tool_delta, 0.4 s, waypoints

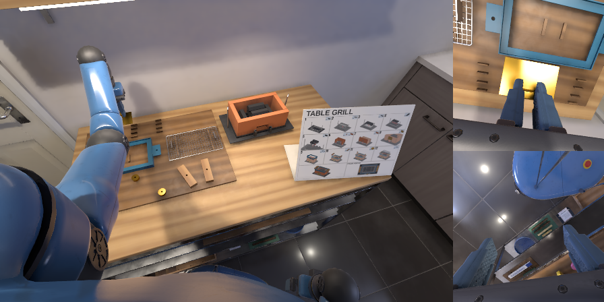R 243 749 17, 0 100 0, -97 0 23, 94. L -430 566 600, -2 100 -5, -96 -3 -28, 17. Base. Camera 1620, 0 81 59, 100 0 0

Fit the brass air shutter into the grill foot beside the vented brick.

R499499501500500500500 L500498499500500500491 B556407499
